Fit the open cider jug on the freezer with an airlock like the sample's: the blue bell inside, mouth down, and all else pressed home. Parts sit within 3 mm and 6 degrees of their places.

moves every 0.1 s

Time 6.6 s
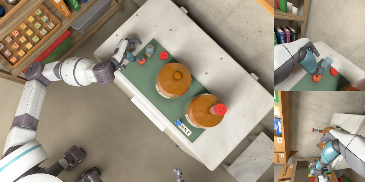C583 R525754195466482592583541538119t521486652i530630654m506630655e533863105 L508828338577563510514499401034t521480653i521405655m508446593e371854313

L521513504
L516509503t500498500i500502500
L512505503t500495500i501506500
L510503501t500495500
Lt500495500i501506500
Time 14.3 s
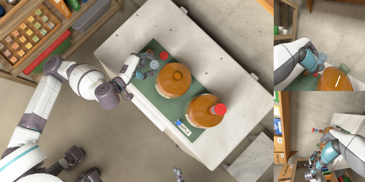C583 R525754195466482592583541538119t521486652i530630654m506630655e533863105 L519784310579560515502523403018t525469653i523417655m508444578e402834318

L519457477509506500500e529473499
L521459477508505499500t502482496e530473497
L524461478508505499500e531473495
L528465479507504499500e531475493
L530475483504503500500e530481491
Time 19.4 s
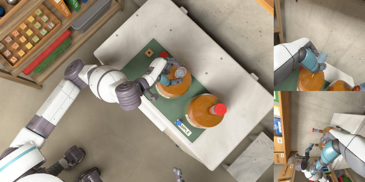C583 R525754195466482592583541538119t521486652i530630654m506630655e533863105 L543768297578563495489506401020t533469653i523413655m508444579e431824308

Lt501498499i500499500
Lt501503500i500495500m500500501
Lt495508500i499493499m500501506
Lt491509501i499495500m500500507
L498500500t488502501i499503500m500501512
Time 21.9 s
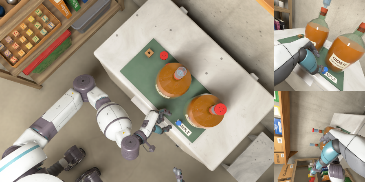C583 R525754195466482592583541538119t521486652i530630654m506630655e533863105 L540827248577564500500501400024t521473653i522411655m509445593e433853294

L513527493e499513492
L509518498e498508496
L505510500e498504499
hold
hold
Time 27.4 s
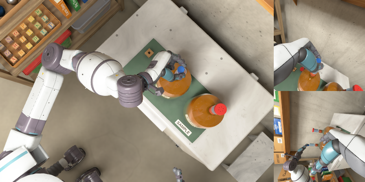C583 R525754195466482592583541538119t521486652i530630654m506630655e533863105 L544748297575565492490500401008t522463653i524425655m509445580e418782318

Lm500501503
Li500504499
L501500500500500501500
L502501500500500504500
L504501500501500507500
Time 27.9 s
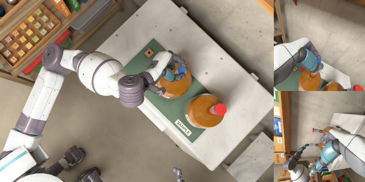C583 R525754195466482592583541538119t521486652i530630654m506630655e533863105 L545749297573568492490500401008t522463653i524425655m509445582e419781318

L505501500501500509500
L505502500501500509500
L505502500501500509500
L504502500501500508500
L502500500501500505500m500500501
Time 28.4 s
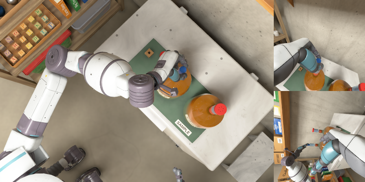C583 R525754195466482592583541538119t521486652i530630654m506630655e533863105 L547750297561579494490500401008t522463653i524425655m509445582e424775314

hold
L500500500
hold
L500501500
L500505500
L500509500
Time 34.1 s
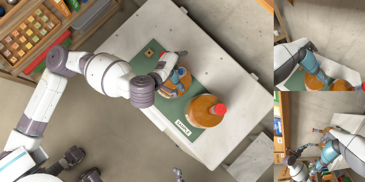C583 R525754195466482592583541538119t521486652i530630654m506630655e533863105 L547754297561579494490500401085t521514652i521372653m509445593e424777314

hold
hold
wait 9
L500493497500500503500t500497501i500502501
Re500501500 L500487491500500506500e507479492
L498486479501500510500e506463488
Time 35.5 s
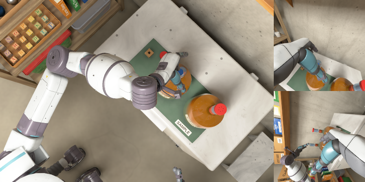C583 R525754195466482592583541538119t521486652i530630654m506630655e533863105 L546751295556583494490500401081t521511653i521374654m509445593e426773313

L496490470501500513500e506454484
L495498467501500514500e504455483
L496507471501500512500e500463486
L498513482501500507500e496475492
L499515492e492488499
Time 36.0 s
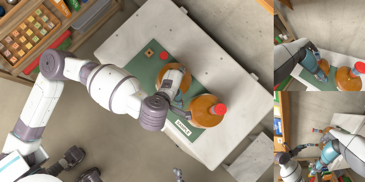C583 R525754194466482592583541538119t521486652i530630654m506630655e533863105 L544753281539592497490501400081t521511653i521374654m509445593e427753305

L499514499e494497502
L499511501e496502503
L500506500
hold
hold
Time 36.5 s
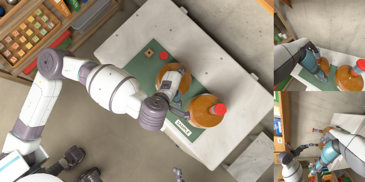C583 R525754195466482592583541538119t521486652i530630654m506630655e533863105 L544757281539592497490500401081t521511653i521374654m509445593e425752306

hold
L500503500
L500506500
L500506500
L500504500
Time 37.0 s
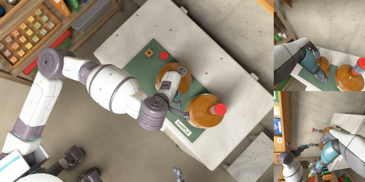C583 R525754195466482592583541538119t521486652i530630654m506630655e533863105 L543759281539592496490500401081t521511653i521374654m509445593e425753307

L501501500
L502500500
L502501499
L502501499
L502499499
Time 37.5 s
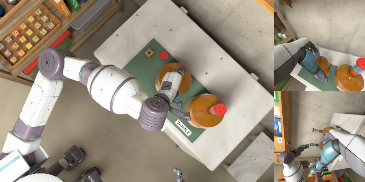C583 R525754195466482592583541538119t521486652i530630654m506630655e533863105 L544759281539592497490501401081t521511653i521373654m509445593e425753307

L501498500
L500496500
L500492500
L499486501
L498482503500500499500
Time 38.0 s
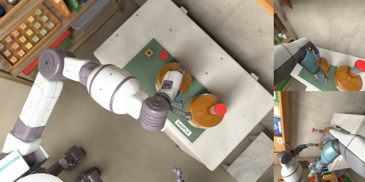C583 R525754195466482592583541538119t521486652i530630654m506630655e533863105 L544755281539592496490500401081t521511653i521374654m509445593e426752306

L494484510499500493500
L490488517499500487500e474508517
L487494522498500484500e468516522
L487498522498500483500e466521523
L489501521498500482500e466524522
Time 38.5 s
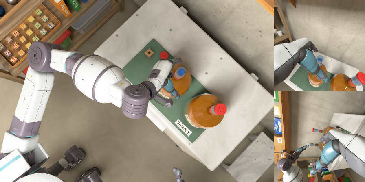C583 R525754195466482592583541538119t521486652i530630654m506630655e533863105 L540750290561579494490500401081t521511653i521374654m509445593e413757314

L489501519499500482500
L489502519499500485500
L491502517499500489500
L495501510499500494500
hold
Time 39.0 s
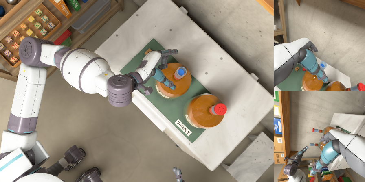C583 R525754195466482592583541538119t521486652i530630654m506630655e533863105 L536750298576564492490500401081t521511653i521374654m509445593e400768322

hold
hold
L492499501t500498501i500504501
L484500503t500495501i500508501
L480503505t500492500i500510500
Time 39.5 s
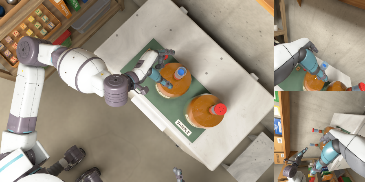C583 R525754195466482592583541538119t521486652i530630654m506630655e533863105 L532750299576564492490500401074t522507654i522381655m509445593e397769322

L481510508t500490500i500510500e477506506
L484523515t500490500i500510500e475512507
L486534521500501501500t500490500i500510500e474520508
L489541525500501502500t500490499i500510494e473524508
L491544527500501502500t500491497i501510488e475524506
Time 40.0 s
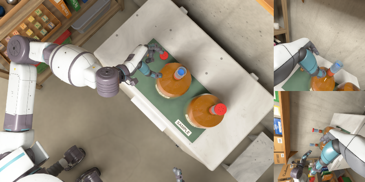C583 R525754195466482592583541538119t521486652i530630654m506630655e532863105 L524766309575566492489500401048t522490653i522399651m509445593e384777326

L493545526500501502500t500491492i500505492e476523505
L494544525501501503500t501490485i501504492e477520504
L495546525501502503500t502493493i500501501e482520502
L497547525500502503500t499498502i501506496m500501498e483521502
L499547523500501503500t500500499i501502495m500501500e488517501
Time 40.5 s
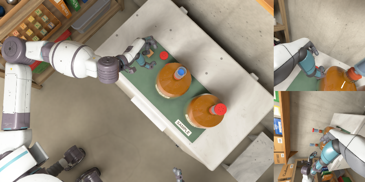C583 R525754195466482592583541538119t521486652i530630654m506630655e532863105 L522791323571570490486500401033t523479645i523407642m509446592e373788328

L501549522500501504500t500500497i500499500e490517501
L503546520501501503500t501497495i500499503m500500499e495515500
L504549519501501503500t500500496i500500498m500499501e497518500
L507548517501501502500t499501501i500501499m500499500e500517500
L510549516500501502500t500499501i500502498m500500499e504517500
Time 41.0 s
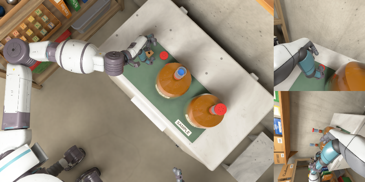C583 R525754195466482592583541538119t521486652i530630654m506630655e533863105 L525817333567574489484500401033t523479640i523406641m509445592e370798328

L512549513500501502500t500501500i500499500m499500500e506517500
L513549511t501498498i500502499m500500499e509518499
L514545508t501496498i501503499m500500496e510517499
L514541505t500500497i500499498m500500501
L511532502t500500499i500499500m500500502
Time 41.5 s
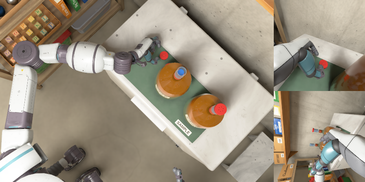C583 R525754195466482592583541538119t521486652i530630654m506630655e533863105 L532842337565575488483500402029t523476637i524407639m509446591e375807328

L508520500t500503499i499497500m500500503
L504509499i500499500
L501503499i500499499
L500500500
hold
L501500500
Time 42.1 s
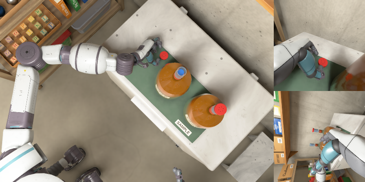C583 R525754195466482592583541538119t521486652i530630654m506630655e533863105 L533846337566575489483500401033t524478637i524406638m509446593e377810328

L507502498
L513505497
L513507497
L510508498
L506508499
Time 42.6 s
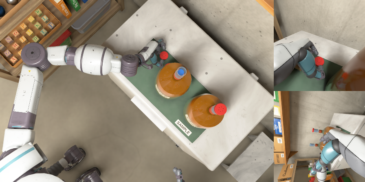C583 R525754195466482592583541538119t521486652i530630654m506630655e533863105 L539849336566575489483500401033t524478637i524406638m509446593e382812327

L504507499t501498497i501502497e505499499
L502505499t500495496i501505497e502497500
L501503500t500495497i501505498e501500500
L500503500500500501500
L500501501t500498500i500505500
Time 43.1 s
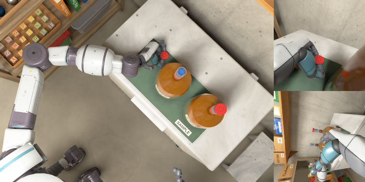C583 R525754195466482592583541538119t521486652i530630654m506630655e533863105 L540851335565575489483500401025t524474633i525411635m509446593e383812327

Lt500501501i500502499
L500502500t500498501i500504498m500500497
Lt500495500i501505498m500501496
Lm500500496
L500502500t500493497i501507499m500500496
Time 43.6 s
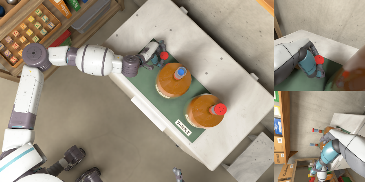C583 R525754194466482592583541538119t521486652i530630654m506630655e533863105 L539851335565575488483500401024t524474634i525413634m509446588e383812327

Lt500493497m500500496
Lt500493497i501507498m500500496
Lm500500496
L500500500
L500495501t500494498i501508498m500500496
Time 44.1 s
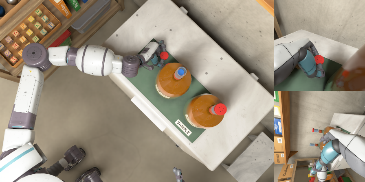C583 R525754195466482592583541538119t521486652i530630654m506630655e533863105 L539851335565575489483500401023t525473633i525413635m509446582e383812327

L500487501
L500476501
L500467502m500499498e501486501
L499458505e500480502
L499451508e501478502
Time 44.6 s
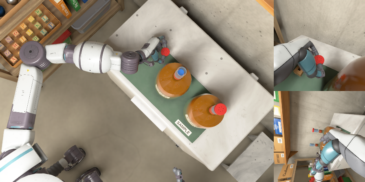C583 R525754195466482592583541538119t521486652i530630654m506630655e533863105 L539835337565575489483500401023t525473633i525413635m509445579e383806327

L499449509500499500500e503480501
L499448509e504478500
L498449509e504478500
L498449510500499500500e504478500
L498450510e507479499
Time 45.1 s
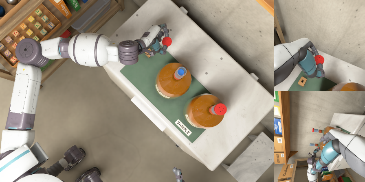C583 R525754195466482592583541538119t521486652i530630654m506630655e533863105 L538807343565575490485500401023t525473633i525413635m509445578e385794328

L499449510500499500500e507480499
L499448509500498500500e508478498
L499449506e510477497
L500446500500499500500e510476496
L501450495500499500500e514476495
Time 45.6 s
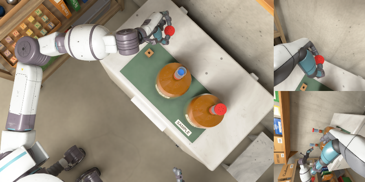C583 R525754195466482592583541538119t521486652i530630654m506630655e533863105 L538778346565575491487499401023t525473633i525413635m509445578e389782326

Re500500500 L503451488500498500500e514476494
L504454479e517475493
L506462470e515480493
L508465461500499500500e517480492
L508476455e518483492
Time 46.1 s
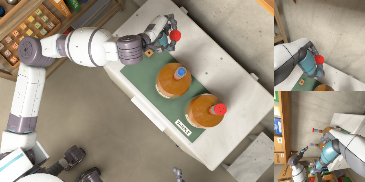C583 R525754195466482592583541538119t521486652i530630654m506630655e533863105 L541756330566575492489499401023t525472633i525413635m509445578e398770323

L509483452500499500500e518486492
L510488450e518485491
L510492451e518487491
L509498454e518492492
L508503459e517495493
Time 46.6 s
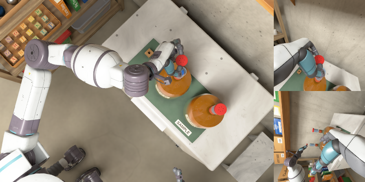C583 R525754194466482592583541538119t521486652i530630654m506630655e533863105 L545752304566575493490500400023t525473633i525413635m509445578e408763318

L505508471e511499496
L503512483e505502499
L501512493
L500509498
L500506500
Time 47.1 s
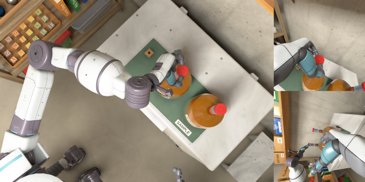C583 R525754195466482592583541538119t521486652i530630654m506630655e533863105 L546757297566575493490500401023t525472633i525413635m509445578e411764317

hold
hold
hold
L499501500
L499502500
L500503500t499494497
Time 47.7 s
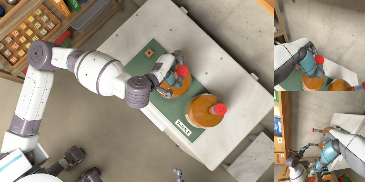C583 R525754195466482592583541538119t521486652i530630654m506630655e533863105 L546758297566575493490499401023t525472633i525413635m509445578e410765317

L500504500
L500504500
L500503500
L500503500
L500503500
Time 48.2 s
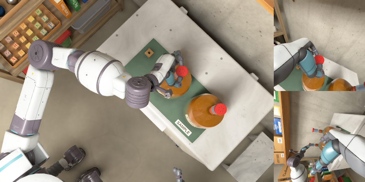C583 R525754195466482592583541538119t521486652i530630654m506630655e533863105 L546760297566575493490499401023t524472633i525413635m509445578e410766318

hold
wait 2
Lt500497499i501504499
L500501500t500501500i500501500
Li500499500
Lt500501500
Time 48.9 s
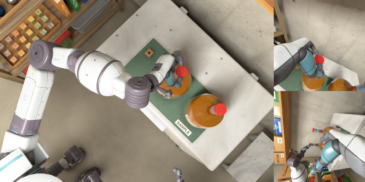C583 R525754195466482592583541538119t521486652i530630654m506630655e533863105 L546761297566575493490499401025t524473634i525412636m509445578e410766318

L500499500t500501500i500499500
L500498500t500501500
L500495499t499505503i499495501m500500501
L500492499t496506505i498493504m500501507
L501490499t500504504i499495504m500502509
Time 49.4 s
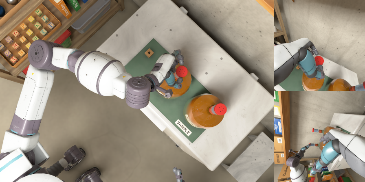C583 R525754195466482592583541538119t521486652i530630654m506630655e533863105 L546759297566575493490499401032t522478637i524406637m509445581e411765318

L501489499t502498497i501502498m500501512
L501492500t502493495i501507496
L500496500t501490496i502510497m500499505
L500498500t500490499i501510499
Li501510500
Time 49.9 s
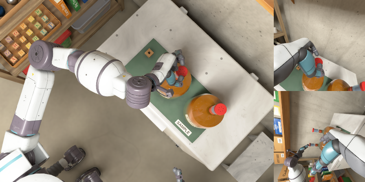C583 R525754195466482592583541538119t521486652i530630654m506630655e533863105 L546755297566575493490499401019t524470633i525415635m509446593e412764317

Lt500496500i500505500
Lt500495500i501505500
L500501500t500493500i501505500
L500502500t500503499i500502499m500500499
L500502500t500501498i500504498m500500497
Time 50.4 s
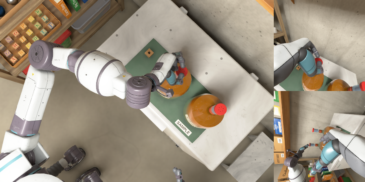C583 R525754195466482592583541538119t521486652i530630654m506630655e533863105 L546755297566575493490499401007t524462633i527424635m509446593e412764317

L500502500t500501500i500501500m499500500
L500502500t500497501m500500501e498498500
L500503500t500496501
L500503500t500499500i500501500
L500503501t500497499i500504499m500500498
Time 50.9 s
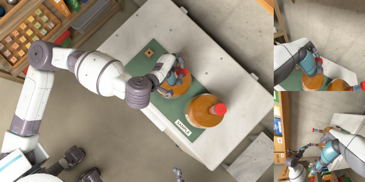C583 R525754195466482592583541538119t521486652i530630654m506630655e533863105 L546757297566575493490499401006t524461634i527425635m509446593e411764317

L500504501t500498500i500500501m500500501
L500505500t500497499i500501499m500500499
L501506500t500499500i500498500m500500501
L501507500
L501509501
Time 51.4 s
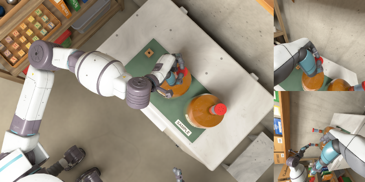C583 R525754194466482592583541538119t521486652i530630654m506630655e533863105 L546758297566575493490500401002t525458632i527426634m509446592e411765317

L502511501t499501501
L503514501i499498502
L504515501t498501502
L504515502t497501502
Lt496502502
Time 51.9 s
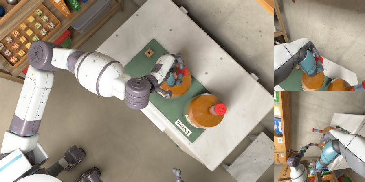C583 R524753194466482592583541538119t521486652i530630654m506630655e533863105 L546759296566574493490500401002t526458632i527426634m509446593e411766318

Li498498503
Lt495502503
L504514502i498497503
L504511501t494502502
L504507502t494503502
L503503502e500496499
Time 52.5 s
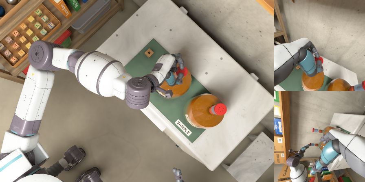C583 R525754194466482592583541538119t521486652i530630654m506630655e533863105 L546758297566575493490500401002t525458633i526425636m509446593e411766317

L502499501t494503502i498497502
L500496501
L498493500t497503501i500500499
L492488500t499507500i500498498
L484485501t503507499i499494498
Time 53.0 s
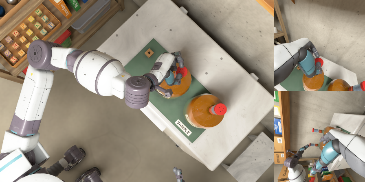C583 R525754195466482592583541538119t521486652i530630654m506630655e533863105 L544754297566575493490499401010t520464635i526422636m509446593e410763317

L474485503t504508498i499491499
L466487504t504509499i499490500
L461490504t502510501i499490501e468497508
L461492503t498510508i498490507e466498508
L462493503t497508509i498492509e469501507
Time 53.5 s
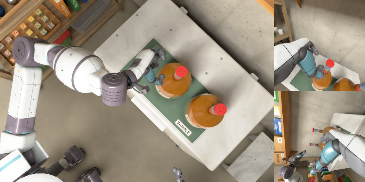C583 R525754195466482592583541538119t521486652i530630654m506630655e533863105 L525748299566575493490500400033t523478638i524405640m509446593e396762321

L464495503t497505507i498495507e472503506
L472498503t498502503e478502504
L481498502e484502503
L491499501e492500501
Lt502501500
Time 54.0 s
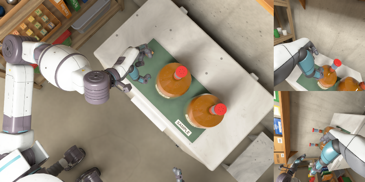C583 R525754195466482592583541538119t521486652i530630654m506630655e533863105 L514747300566575493490500401037t520481643i522402645m509446593e385763323

hold
hold
hold
hold
hold
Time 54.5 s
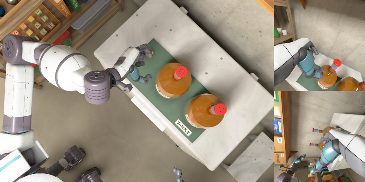C583 R525754195466482592583541538119t521486652i530630654m506630655e533863105 L514747300566575493490499401038t522482643i522402645m509446593e385763323

hold
hold
hold
hold
hold
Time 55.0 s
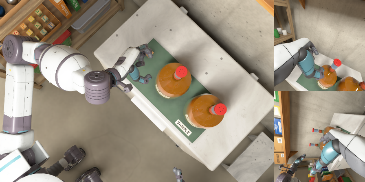C583 R525754195466482592583541538119t521486652i530630654m506630655e533863105 L514747300566575493490499401038t522482643i522402645m509446593e385763323

done
